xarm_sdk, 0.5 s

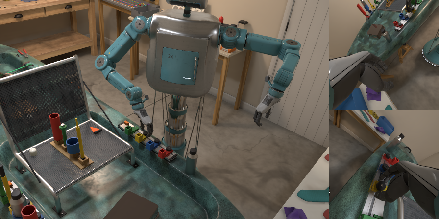R 360 -109 32, 1 0 -100, 66 75 0, 38, tips 15 19 124, 24 71 126, 7 71 125. L 363 459 247, -24 20 -95, -73 61 31, 40, tips 15 -19 124, 24 -74 125, 6 -74 126. Base. Camera 1637 218 1066, -82 -15 -55, -22 97 6
right.set_servo_cartesian([360.3, -109.5, 31.7, 179.8, 0.2, 138.9])
right.set_gripper_position(334)
right.move_thumb(14.7, 18.6, 124.0)
right.move_index(23.5, 71.0, 126.0)
right.move_middle(6.7, 71.5, 125.4)
left.set_servo_cartesian([363.1, 459.0, 247.5, 161.9, 0.1, -129.8])
left.set_gripper_position(352)
left.move_thumb(15.4, -19.2, 124.4)
left.move_index(23.5, -74.2, 125.4)
left.move_middle(6.0, -73.8, 125.6)
base.move(0.0, 0.0, 0.0)

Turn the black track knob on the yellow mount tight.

right.set_servo_cartesian([360.3, -110.5, 29.7, 179.8, 0.2, 138.9])
right.set_gripper_position(299)
right.move_thumb(15.1, 22.9, 124.2)
right.move_index(23.5, 71.3, 125.9)
right.move_middle(6.5, 71.5, 125.3)
left.set_servo_cartesian([363.9, 458.8, 247.4, 161.8, 0.0, -129.8])
left.move_thumb(15.5, -19.8, 124.0)
left.move_index(23.6, -74.2, 125.4)
left.move_middle(6.0, -73.2, 125.1)
base.move(0.3, -0.2, 0.0)
